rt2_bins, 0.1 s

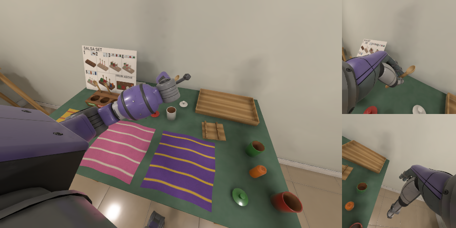R 477 -329 312, 0 0 -100, 100 0 0, 96, tips 15 -12 123, 21 106 124, 4 106 125, -13 107 122. L 600 283 196, 69 -1 -73, -34 -89 -31, 5, tips 15 -36 124, 24 -56 125, 6 -57 125, -10 -42 56. Base. Head 28 48. Camera 135 37 540, 59 31 -74, 47 -88 0

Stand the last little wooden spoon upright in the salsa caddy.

0 128 128 128 128 128 128 0 128 128 128 128 128 128 128 128 128 128 128 128 124 143 127 124 119 136 255 128 128 128 128 128 128 128 128 128 128 128 128 128 128 128 128 128
